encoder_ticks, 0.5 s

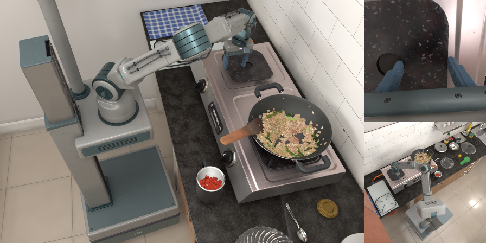R joints 38 49 65 96 -46 70 -45, 578 30 123, -5 -1 -100, -99 10 5, 73. Torso joints 488. Base. Camera 36 -909 1100, 19 58 -79, 95 -32 -1
2484,2605,2790,3140,1520,2847,1531,73,488,0,0,2048

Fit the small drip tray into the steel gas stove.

2483,2605,2789,3139,1520,2848,1531,84,489,0,0,2048
